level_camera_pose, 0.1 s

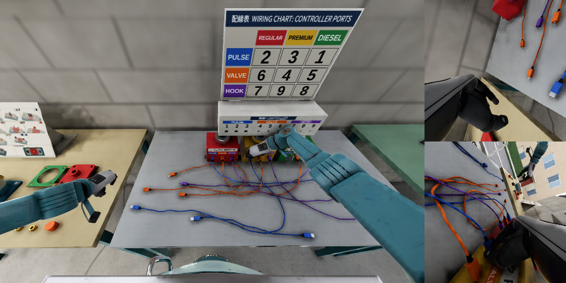R 206 600 472, -12 92 38, -98 -4 -21, 1, tips 21 38 124, 15 63 126, 7 45 62. L -412 527 256, -41 91 12, -28 0 -96, 16, tips 15 -25 125, 15 -69 125, 6 -43 74. Base. Head 0 46. Camera 662, 0 72 70, 100 0 0
R552650368488592538402496479001t500500500i500500500m500500500 L397632314459591512472500404016t500500500i500500500m500500500 B500500500 E500500

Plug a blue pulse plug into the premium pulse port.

R552650367487591538402495479003t500498500i501500500 L397632314459591511472499404016
